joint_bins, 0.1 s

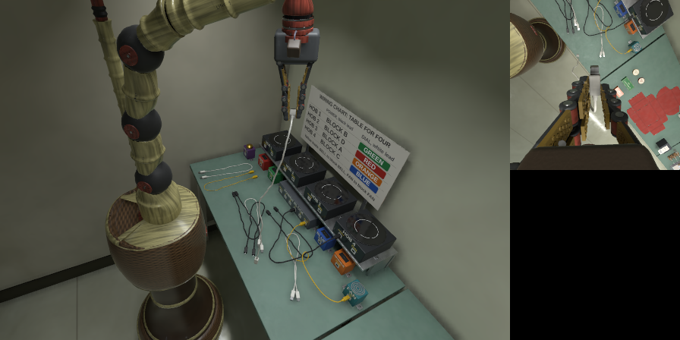R joints 33 1 1 67 0 105 -97, 415 -244 850, 9 -6 -99, 89 -43 11, 15. Torso joints 380. Base. Camera 124 -779 1164, 27 71 -65, 95 -30 7

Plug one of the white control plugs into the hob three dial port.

128 128 128 128 128 128 128 0 128 128 128 128
